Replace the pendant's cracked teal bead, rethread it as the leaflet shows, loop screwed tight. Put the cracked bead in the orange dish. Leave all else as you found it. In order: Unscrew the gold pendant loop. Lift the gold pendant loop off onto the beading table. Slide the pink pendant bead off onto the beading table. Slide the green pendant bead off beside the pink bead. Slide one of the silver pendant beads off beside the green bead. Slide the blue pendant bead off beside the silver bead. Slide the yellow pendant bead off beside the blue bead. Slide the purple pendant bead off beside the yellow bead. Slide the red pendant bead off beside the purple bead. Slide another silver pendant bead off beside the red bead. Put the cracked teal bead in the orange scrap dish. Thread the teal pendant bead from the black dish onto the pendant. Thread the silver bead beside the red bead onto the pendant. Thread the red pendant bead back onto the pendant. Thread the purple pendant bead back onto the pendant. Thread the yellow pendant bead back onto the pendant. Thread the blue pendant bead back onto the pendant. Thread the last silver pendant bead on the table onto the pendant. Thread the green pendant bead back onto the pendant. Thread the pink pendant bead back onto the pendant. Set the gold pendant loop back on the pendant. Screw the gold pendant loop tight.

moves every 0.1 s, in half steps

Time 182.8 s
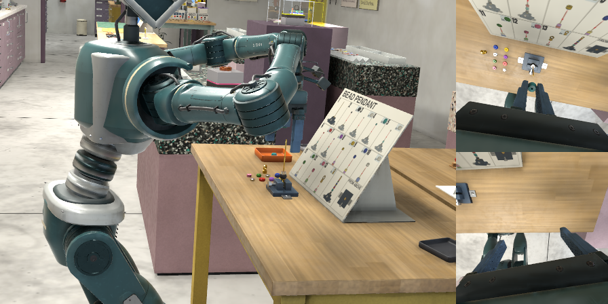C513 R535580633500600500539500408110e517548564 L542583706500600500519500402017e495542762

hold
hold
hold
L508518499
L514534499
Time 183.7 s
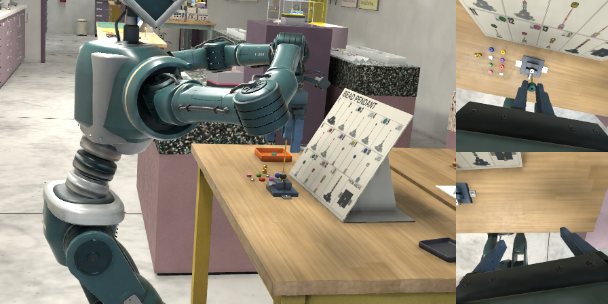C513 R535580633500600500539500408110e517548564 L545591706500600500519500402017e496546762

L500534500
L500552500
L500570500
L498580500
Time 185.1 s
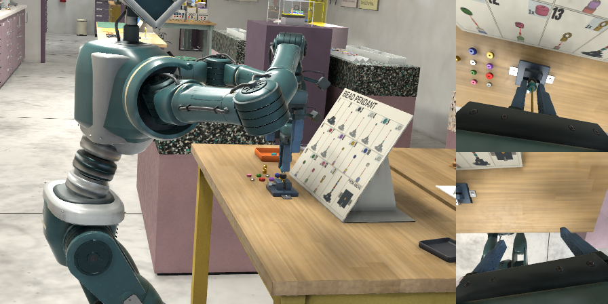C513 R535580633500600500539500408110e517548564 L545613706500600500519500402026e496558763

hold
L500492500
L500476500
L500454500
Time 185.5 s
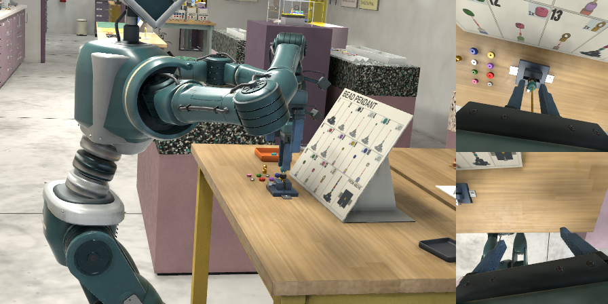C513 R535580633500600500539500408110e517548564 L545611706500600500519500402029e496557763

L500436500
L500422500
L500414500
L492416512
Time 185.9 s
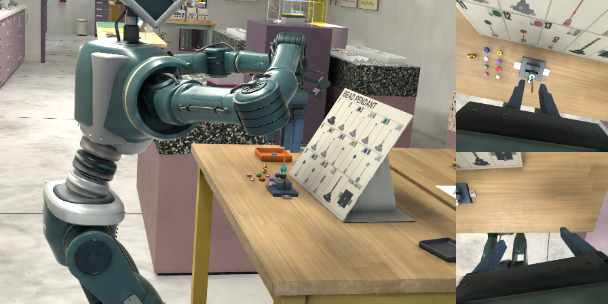C513 R535580633500600500539500408110e517548564 L545596706500600500519500402029e496549762

L475422531
L459450555
L446494571
L448542571500500502497
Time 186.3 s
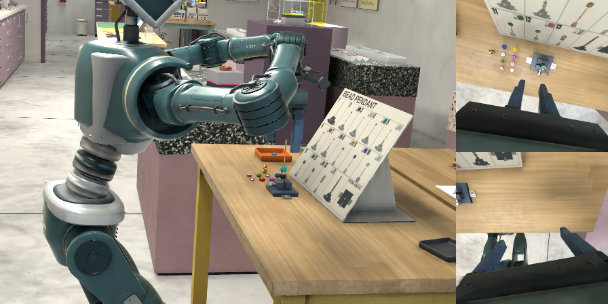C513 R535580633500600500539500408110e517548564 L537586716501600500519500402029e490544772

L458576555
L467596541
L471604538e467548543
L474602535e470546536
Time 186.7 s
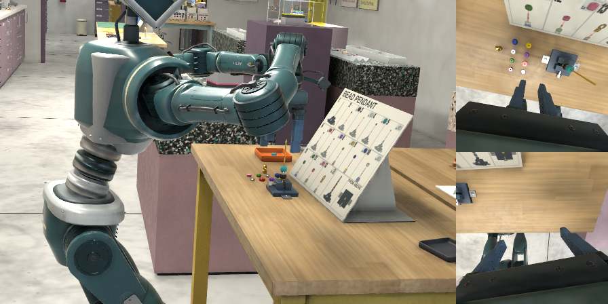C513 R535580633500600500539500408110e517548564 L529604726500600500519500402026e482554784

L477598531e471542530
L482584522500500500497e477542521
L490558512e489530508
L497536505
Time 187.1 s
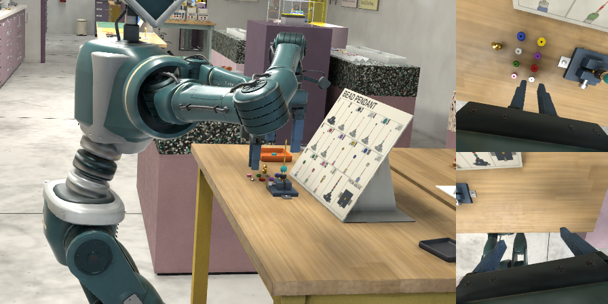C513 R535580633500600500539500408110e517548564 L525621730500600500519500402023e478562788

L500520502
hold
hold
L500500500
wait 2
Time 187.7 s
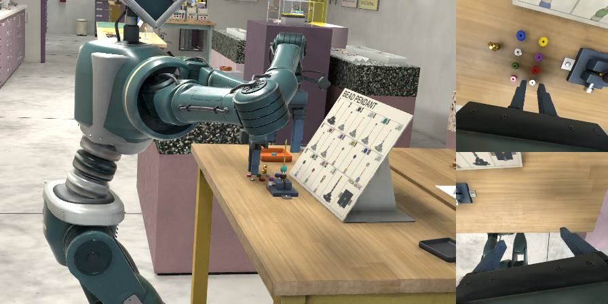C513 R535580633500600500539500408110e517548564 L526624731500600500519500402023e478563788

L500520500
L500536498500500500487
L500530498
hold
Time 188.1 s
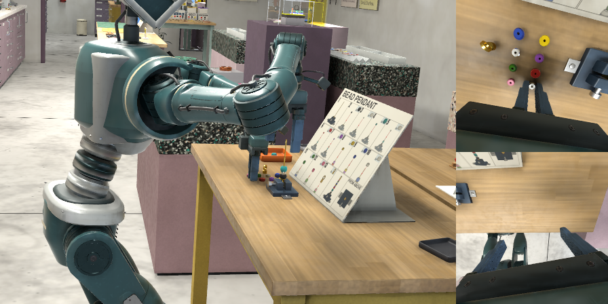C513 R535580633500600500539500408110e517548564 L526628731500600500519500402013e478566788

L500504500500500500496
hold
L500504502500500500496
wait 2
L500480500
L502452498
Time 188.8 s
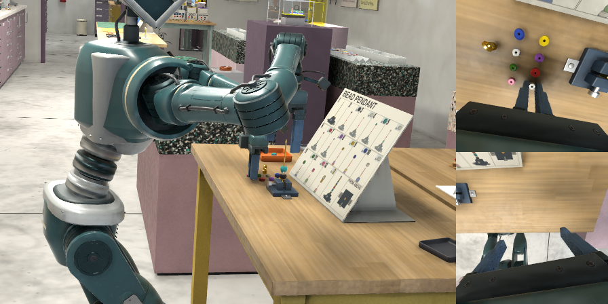C513 R535580633500600500539500408110e517548564 L526626731500600500519500402013e478565788

L508420488
L516400479
L523390469
L528392464
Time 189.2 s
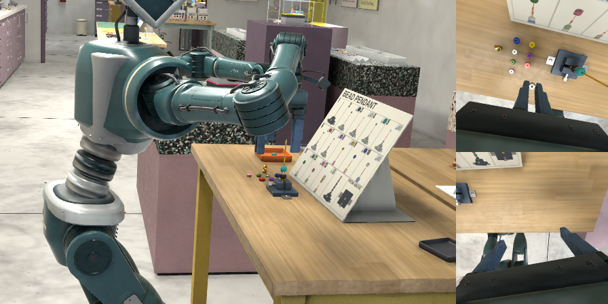C513 R535580633500600500539500408110e517548564 L529605726500600500519500402013e481556785

L533400457
L539406448
L547430436
L553452427
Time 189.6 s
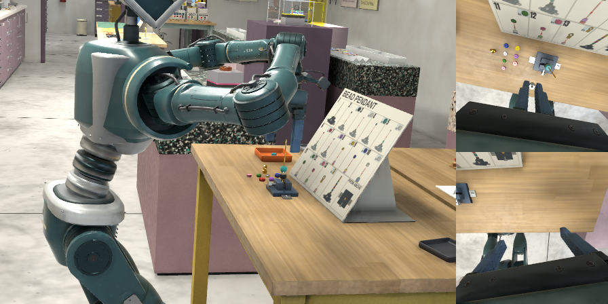C513 R535580633500600500539500408110e517548564 L538588714499600500519500402013e490546773

L547480436
L536496452
L520502476
hold
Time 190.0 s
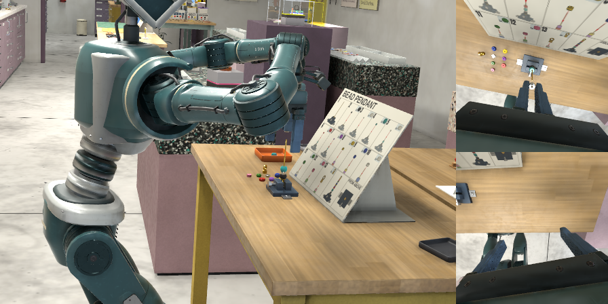C513 R535580633500600500539500408110e517548564 L544586706500600500519500402013e496544761

hold
hold
L500518500
L502534500
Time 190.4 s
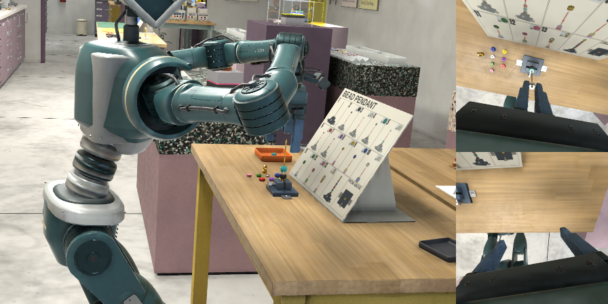C513 R535580633500600500539500408110e517548564 L544589706500600500519500402013e496545761

L500534502
L500526502
L500530500
L500544500
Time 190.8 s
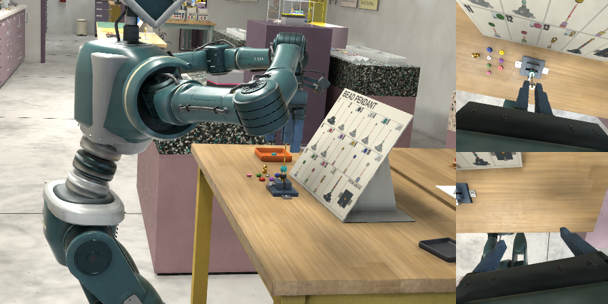C513 R535580633500600500539500408110e517548564 L544595706500600500519500402013e496548762

L500558500
L500568500
L500560500
L500546500
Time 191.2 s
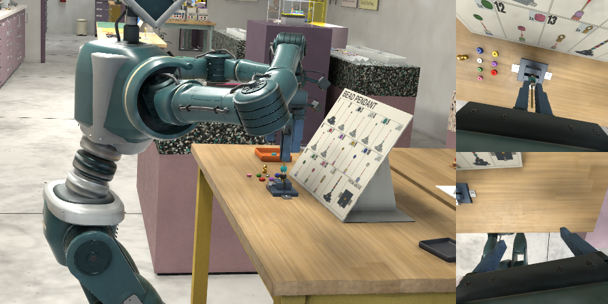C513 R535580633500600500539500408110e517548564 L544608706500600500519500402013e496555763

L500526500
L500514500
hold
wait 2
L500504500500500500511
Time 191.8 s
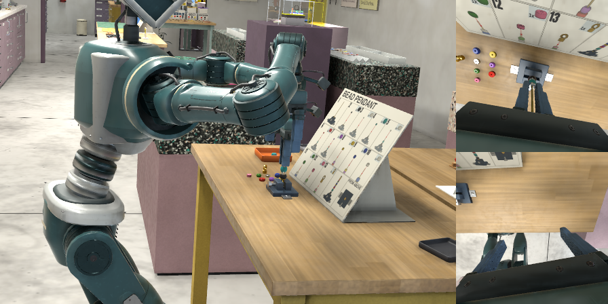C513 R535580633500600500539500408110e517548564 L544610706500600500519500402013e496556763

hold
hold
hold
L500484500
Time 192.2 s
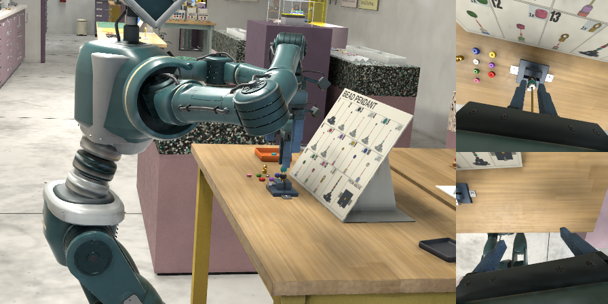C513 R535580633500600500539500408110e517548564 L544611706500600500519500402024e496557763

L500460500
L500430500
L500404500
L494396511
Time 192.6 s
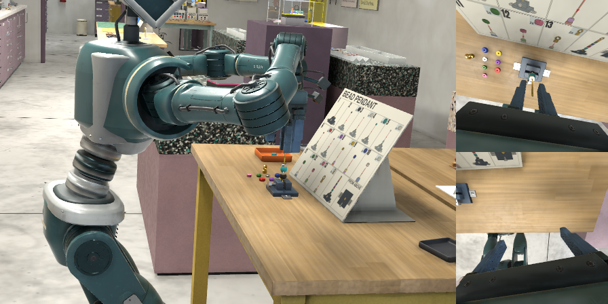C513 R535580633500600500539500408110e517548564 L545597706500600500519500402024e496550762

L484410536
L473448560e469470551
L464494578
L466540578
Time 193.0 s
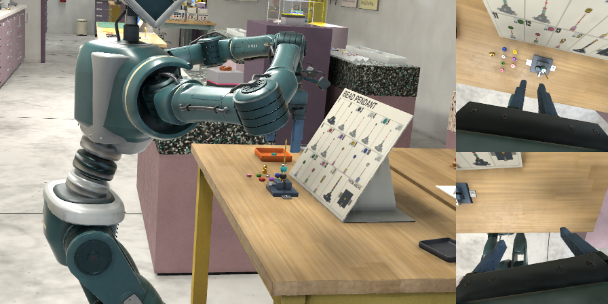C513 R535580633500600500539500408110e517548564 L539586717501600500519500402024e490544772

L473578560
L480596543500500502503
L482602536
L486600533
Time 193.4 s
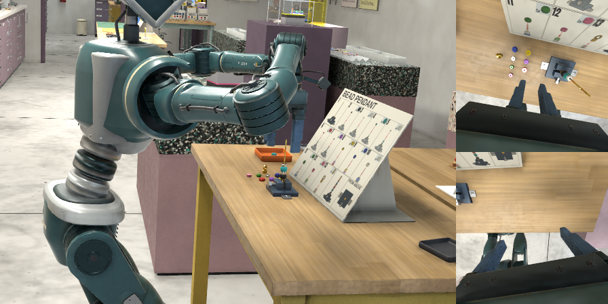C513 R535580633500600500539500408110e517548564 L534604727500600500519500402027e484554782

L488596531
L490582522
L494560511
L498536502
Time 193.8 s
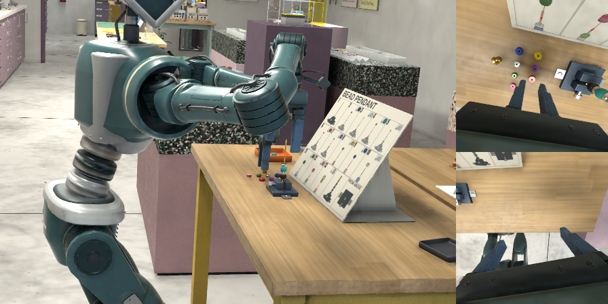C513 R535580633500600500539500408110e517548564 L532621732500600500519500402027e480562785

L500518500
hold
L500502500
hold
hold
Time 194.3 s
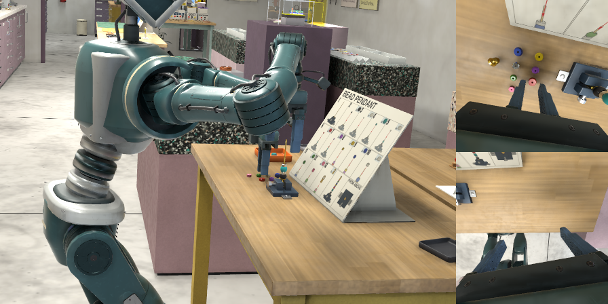C513 R535580633500600500539500408110e517548564 L532623732500600500519500402027e480564785

L500520500
L500538500500500500487
L500532500
L500512500
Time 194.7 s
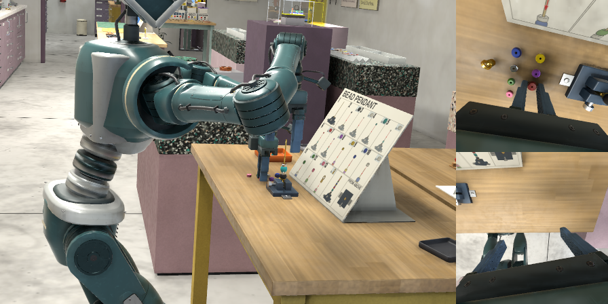C513 R535580633500600500539500408110e517548564 L532629732499600500519500402018e480566785

hold
hold
L500502500500500500495
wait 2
L500478500
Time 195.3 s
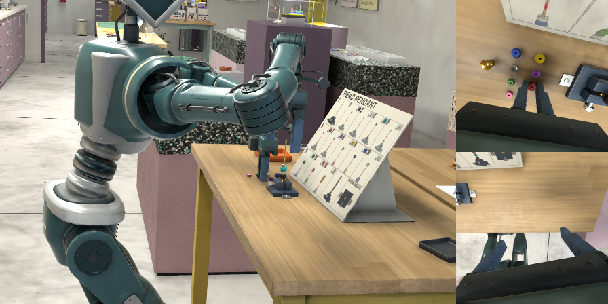C513 R535580633500600500539500408110e517548564 L532628732500600500519500402017e480566785

L502452498
L506420489
L508402480
L513392471
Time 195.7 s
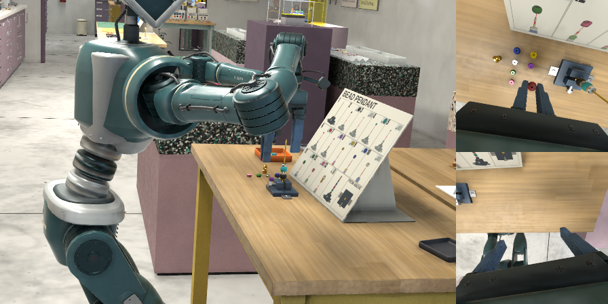C513 R535580633500600500539500408110e517548564 L534611729500600500519500402017e482559784

L516392464
L520394455
L524404446
L532426431
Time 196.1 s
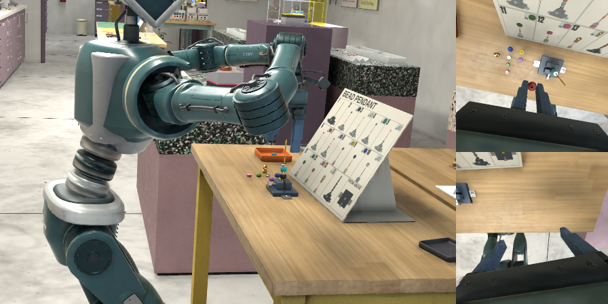C513 R535580633500600500539500408110e517548564 L538590719500600500519500402017e488548776

L536454420e540462423
L531480429e532476433
L523496449e523492451
L511502473
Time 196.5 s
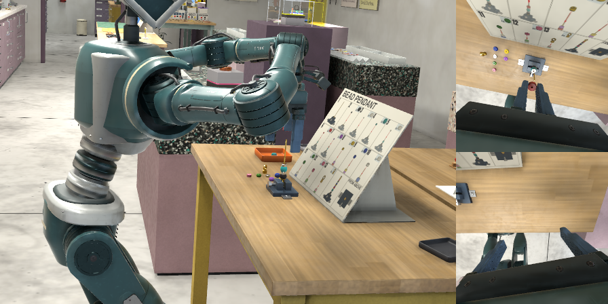C513 R535580633500600500539500408110e517548564 L544586706500600500519500402017e495543762

hold
L502500500
hold
L500500500
L500504500
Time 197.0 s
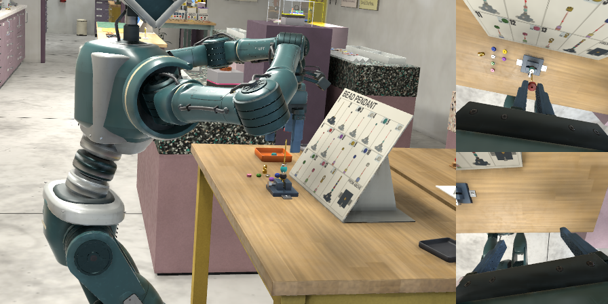C513 R535580633500600500539500408110e517548564 L544586706500600500519500402017e496543761

L500518500
L498532500
L498532500
L500526500
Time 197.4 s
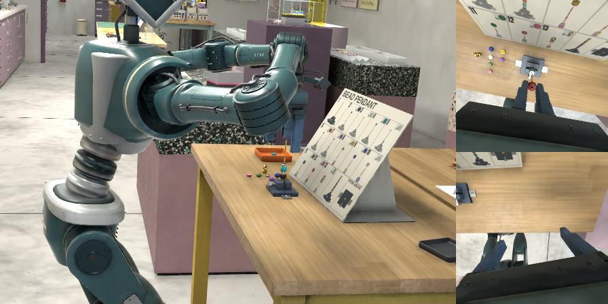C513 R535580633500600500539500408110e517548564 L544592706500600500519500402017e496546762

L500528500
L500540500
L500554500
L500560500
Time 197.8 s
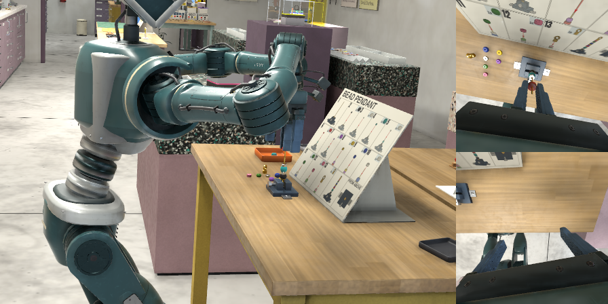C513 R535580633500600500539500408110e517548564 L544601706500600500519500402017e496550762

L500552500
L500540500
L500524500
L500512500
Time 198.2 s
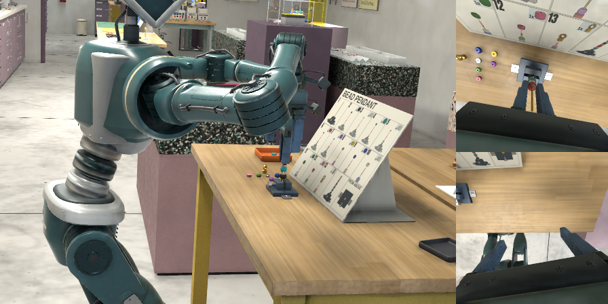C513 R535580633500600500539500408110e517548564 L544608706500600500519500402017e496555763

L500504500
hold
hold
L500500500500502500511
hold
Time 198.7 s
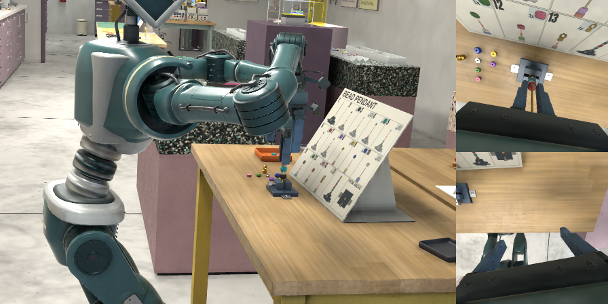C513 R535580633500600500539500408110e517548564 L544609706500600500518500402022e496555763

L500500500500500500500
hold
L500488500
L500466500
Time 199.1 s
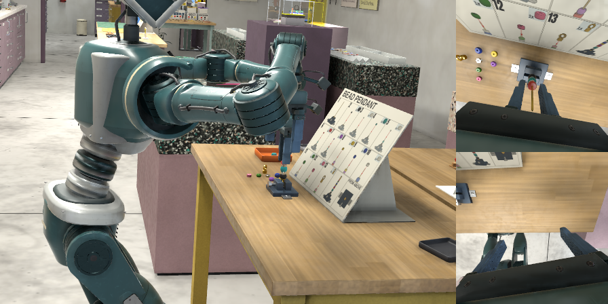C513 R535580633500600500539500408110e517548564 L544607706500600500518500402028e496555763

L500438500
L500412500
L498404513
L493414538
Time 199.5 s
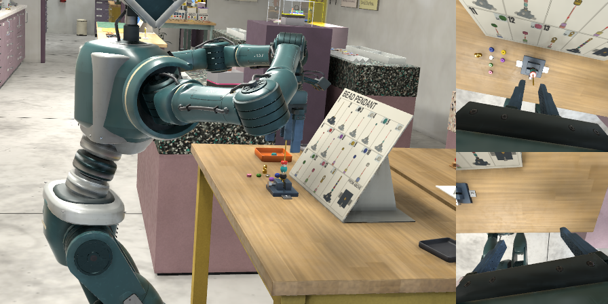C513 R535580633500600500539500408110e517548564 L544589707500600500518500402028e496546763

L490448565
L485494584
L487540582
L490576563
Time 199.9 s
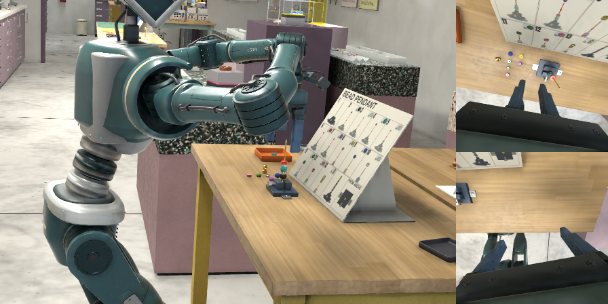C513 R535580633500600500539500408110e517548564 L541591723500600500518500402028e489546774

L492596546
L493600538
L494600534
L495598529
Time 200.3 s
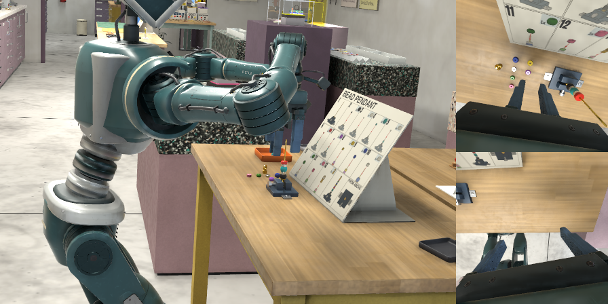C513 R535580633500600500539500408110e517548564 L540611731500600500518500402028e485556781

L496582521500500500497
L498558513
L499534504
L500516502
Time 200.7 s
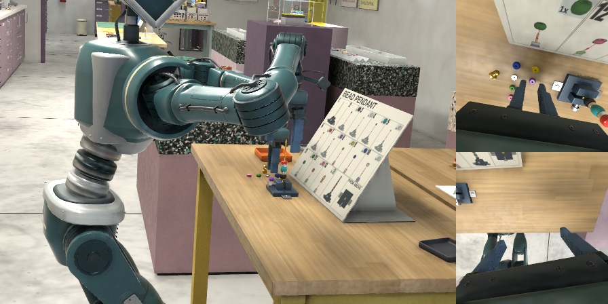C513 R535580633500600500539500408110e517548564 L539622733499600500518500402025e483563782

L500506500
hold
hold
hold
L500512500
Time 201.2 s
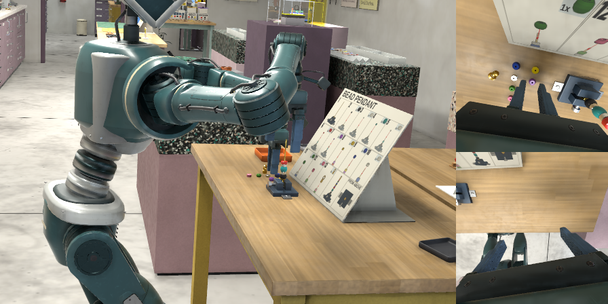C513 R535580633500600500539500408110e517548564 L539623733500600500518500402025e483563782

L500524500
L500532498
L500526498
L500516500
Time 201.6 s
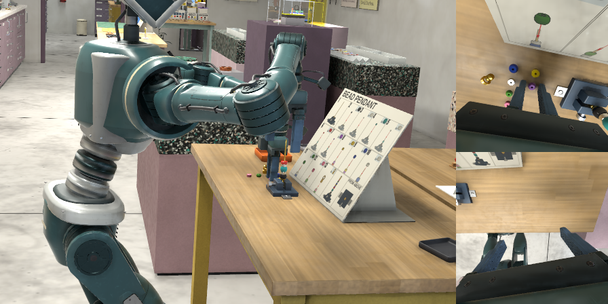C513 R535580633500600500539500408110e517548564 L539629733500600500518500402025e483566782

L500506500
hold
L500500500500500500486
hold
hold
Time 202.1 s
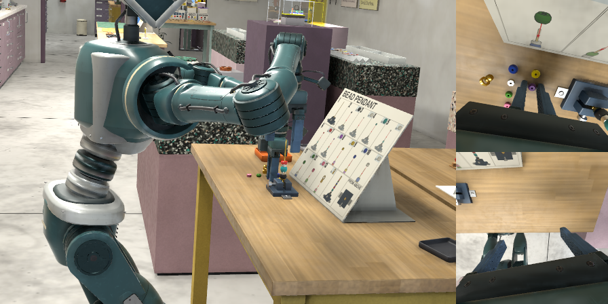C513 R535580633500600500539500408110e517548564 L539629733500600500518500402016e483566782

hold
hold
hold
L500476500500500500495
L500448498
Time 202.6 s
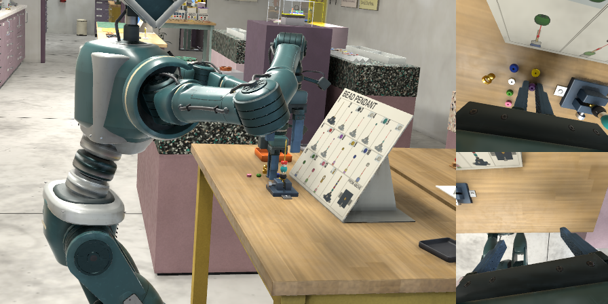C513 R535580633500600500539500408110e517548564 L539626733500600500518500402015e483566782

L502420489
L502402479
L505392471
L505392464
